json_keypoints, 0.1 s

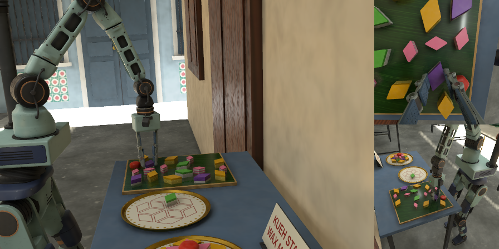R 384 147 42, -1 -1 -100, -95 -32 1, 34. Base. Camera 489 -1303 524, 3 97 -24, 100 -5 -5
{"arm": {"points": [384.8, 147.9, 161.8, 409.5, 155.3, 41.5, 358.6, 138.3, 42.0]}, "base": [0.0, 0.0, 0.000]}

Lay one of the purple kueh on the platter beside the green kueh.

{"arm": {"points": [384.7, 147.8, 173.8, 409.0, 155.1, 53.6, 359.1, 138.5, 54.0]}, "base": [0.0, -0.1, 0.000]}
